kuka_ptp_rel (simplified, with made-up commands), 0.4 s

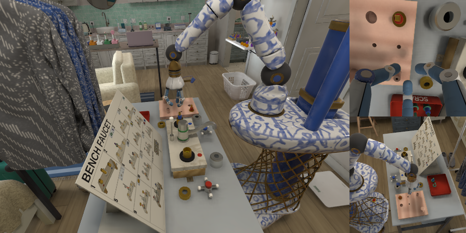R joints 16 26 10 108 -6 45 -76, 494 -62 92, 0 1 -100, 30 96 1, 29, tips 0 -23 147, 20 11 146, -19 11 146. Torso joints 518. Base. Camera 446 729 536, 6 -83 -56, -100 -4 -4

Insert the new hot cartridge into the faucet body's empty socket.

PTP_REL {A1 5.43, A2 -8.32, A3 -1.02, A4 14.07, A5 1.61, A6 -5.99, A7 -3.59}
GRIP(29.2)
